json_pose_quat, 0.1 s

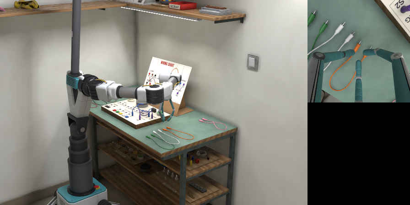R 484 -320 898, 0 0 -100, 98 22 0, 23, tips 0 -18 199, 15 9 199, -16 9 199. Base. Camera -1127 -2284 1935, 57 74 -34, 79 -61 0
{"arm": {"position": [0.484, -0.320, 0.898], "rotation": [0.002, 0.624, 0.781, 0.001], "gripper": 0.023, "thumb": [0.000, -0.018, 0.199], "index": [0.015, 0.009, 0.199], "middle": [-0.016, 0.009, 0.199]}, "base": [0.000, 0.000, 0.000]}

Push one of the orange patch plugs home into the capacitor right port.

{"arm": {"position": [0.484, -0.321, 0.887], "rotation": [0.001, 0.624, 0.781, 0.001], "middle": [-0.015, 0.009, 0.199]}}
